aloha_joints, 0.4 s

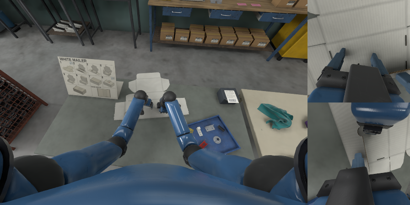R joints -17 12 88 6 -88 -75, 526 -53 48, 17 15 -97, 98 3 17, 0. L joints -17 18 73 0 -72 0, 591 59 19, 31 -9 -95, -29 -96 0, 80. Torso joints 729. Base. Head 0 58. Camera 93 1 841, 53 0 -85, 0 -100 0
[-0.297, 0.316, 1.269, -0.001, -1.261, 0.007, 0.85, -0.302, 0.211, 1.530, 0.097, -1.536, -1.305, 0.00, 0.729, 0.000, 0.000, 0.000, 0.001, 1.013]

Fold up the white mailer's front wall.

[-0.295, 0.317, 1.235, 0.001, -1.256, -0.005, 0.85, -0.294, 0.073, 1.760, 0.116, -1.588, -1.167, 0.00, 0.728, 0.000, 0.000, 0.000, 0.001, 1.013]
